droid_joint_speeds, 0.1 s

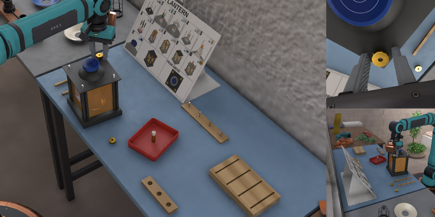R joints 10 1 92 0 86 -27, 660 -111 1018, 0 0 -100, -29 96 0, 34. Base. Camera -427 -956 2105, 63 33 -70, 50 -86 4

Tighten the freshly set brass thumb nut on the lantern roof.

[-0.02, -0.01, -0.01, -0.01, 0.00, -1.95, 0.69, 0.000, 0.000, 0.00]
